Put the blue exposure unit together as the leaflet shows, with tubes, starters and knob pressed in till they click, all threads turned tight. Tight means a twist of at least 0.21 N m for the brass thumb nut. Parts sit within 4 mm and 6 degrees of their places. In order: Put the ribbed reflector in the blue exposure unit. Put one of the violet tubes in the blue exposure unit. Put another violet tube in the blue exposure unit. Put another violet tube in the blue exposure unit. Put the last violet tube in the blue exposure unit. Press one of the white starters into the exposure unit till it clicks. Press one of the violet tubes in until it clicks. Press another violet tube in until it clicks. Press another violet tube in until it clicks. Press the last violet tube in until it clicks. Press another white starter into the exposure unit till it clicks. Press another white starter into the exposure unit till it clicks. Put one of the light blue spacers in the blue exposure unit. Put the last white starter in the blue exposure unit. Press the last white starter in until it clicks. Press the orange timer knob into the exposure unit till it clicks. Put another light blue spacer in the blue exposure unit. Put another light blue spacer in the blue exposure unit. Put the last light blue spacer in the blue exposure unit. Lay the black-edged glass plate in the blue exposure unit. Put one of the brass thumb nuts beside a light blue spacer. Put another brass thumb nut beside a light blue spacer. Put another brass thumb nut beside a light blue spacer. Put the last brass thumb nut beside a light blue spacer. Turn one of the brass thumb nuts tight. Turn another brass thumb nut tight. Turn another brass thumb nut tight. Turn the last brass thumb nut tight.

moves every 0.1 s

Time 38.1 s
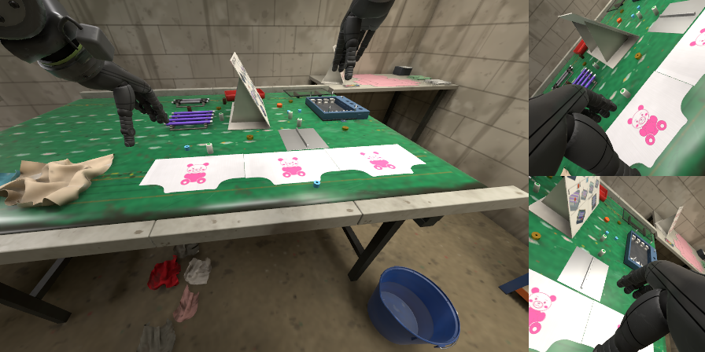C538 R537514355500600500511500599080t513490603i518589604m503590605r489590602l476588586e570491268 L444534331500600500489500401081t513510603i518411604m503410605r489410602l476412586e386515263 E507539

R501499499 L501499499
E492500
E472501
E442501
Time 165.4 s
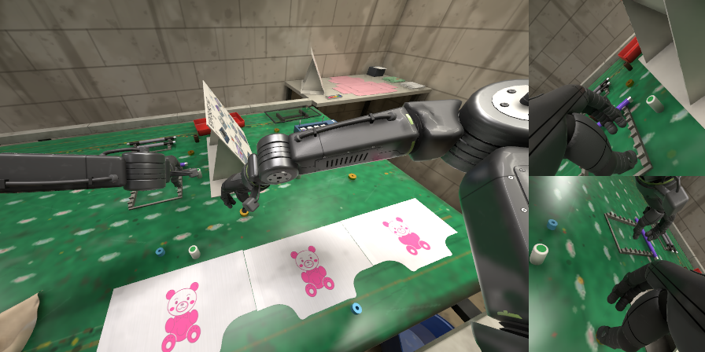C542 R482591324501600500413501549026t513520604i520559605m505559605r491534556l482533550e575527304 L434591349492597524534525409028t513481604i520441605m505440605r492466556l482467550e387529274 E500542

B518502483
hold
hold
hold
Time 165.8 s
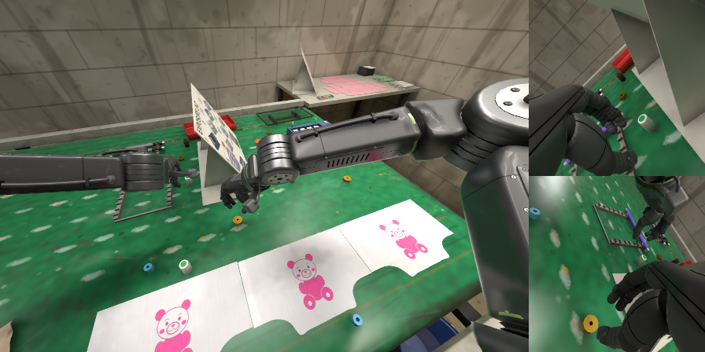C542 R482590323500600500413500549026t513520604i520559605m505559605r491534556l482533550e575527305 L434590348491597525534526410028t513481604i520441605m505440605r492466556l482467550e386529275 E500542

hold
hold
hold
hold
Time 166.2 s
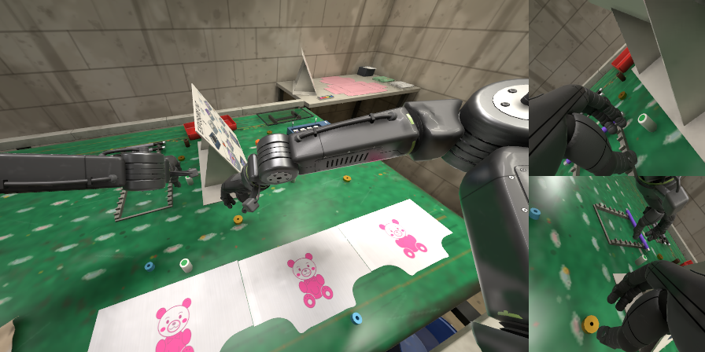C542 R482590324500600500413500549026t513520604i520559605m505559605r491534556l482533550e575527305 L434590349492597524534526410028t513481604i520441605m505440605r492466556l482467550e386529275 E500542

hold
R492501491t500497500i500503500m500504500 L487501507e492512495
R482503482 L471503516e486523490
R468505470i500503500m500503500 L452505526e479537484
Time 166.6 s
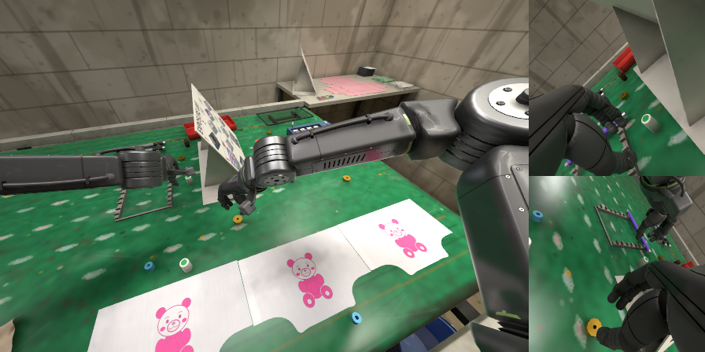C542 R480590323500600500413500549029t513519604i520560605m505560605r491534556l482533550e572527306 L432590350491597524534526410028t513481604i520441605m505440605r492466556l482467550e384532274 E500542

R458506462 L439505532e480537482
R452507457 L431506535e485531485
R451507455 L429507536501499501500
R452508454500500501500 L429507537
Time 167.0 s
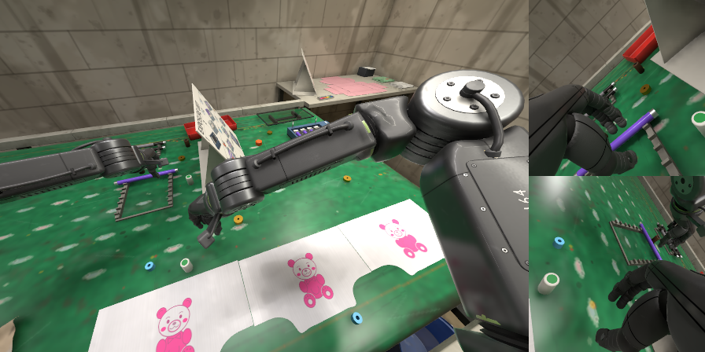C542 R465593308501600500413501549032t513517604i520562605m505562605r491534556l482533550e556526308 L409593363492597524534525409028t513481604i520441605m505440605r492466556l482467550e379543269 E500542

R455510456e446513503 L433509536
R466516467e459525505 L449518527
R479521479e475533508 L467526517
R491517490e489527507 L485522508
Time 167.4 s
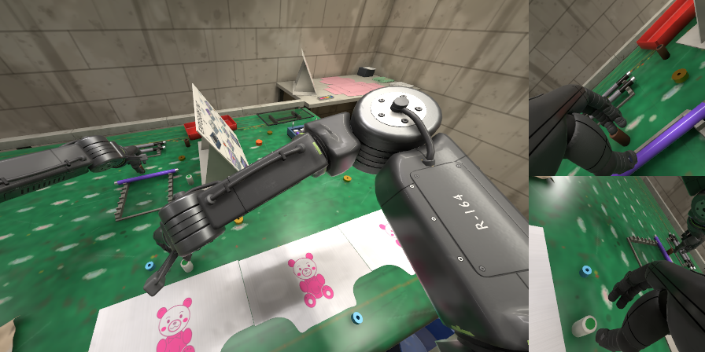C542 R452598296501600500413501549032t513517604i520562605m505562605r491534556l482533550e541532310 L390599373491597524535525410028t513481604i520441605m505440605r492466556l482467550e380546270 E500542

hold
hold
hold
hold
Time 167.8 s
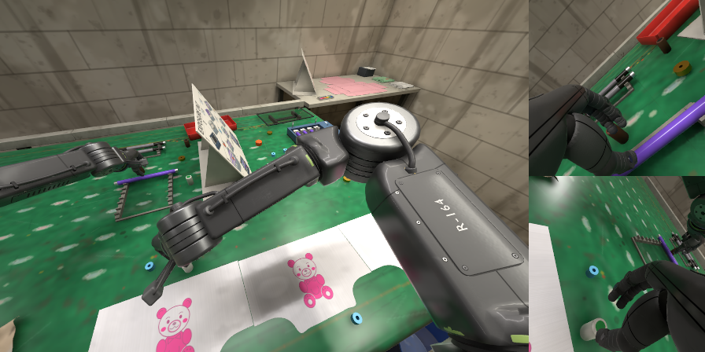C542 R451601295500600500413500549032t513517604i520562605m505562605r491534556l482533550e539536311 L388602374491596525535526410028t513481604i520441605m505440605r492466556l482467550e379547271 E500542

hold
R504508500e503511505 L504508500e503498506
R507516500e506524507 L507516500499499500500e504500510
R507523500e507535508 L506522500e505503511
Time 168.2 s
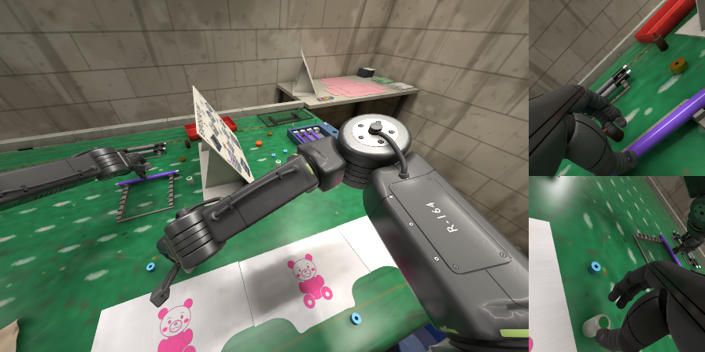C542 R452606296500600500413500549032t513517604i520562605m505562605r491534556l482533550e540541312 L389607374491597524535526410028t513481604i520441605m505440605r492466556l482467550e380548273 E500542

R504524500e505538506 L504524499e504508508
R502516499500500501500e503528503 L502516499e503506506
R501508499 L501508499
hold
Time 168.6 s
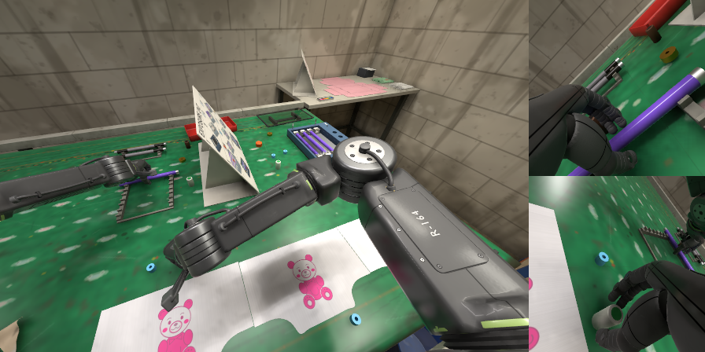C542 R453611296500600500413500549032t513517604i520562605m505562605r491534556l482533550e542551313 L390613374491597524535525410028t513481604i520441605m505440605r492466556l482467550e381550274 E500542

R501500499
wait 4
L501498499
hold
L501498499
hold
hold
Lt500492501i498504500m498505501
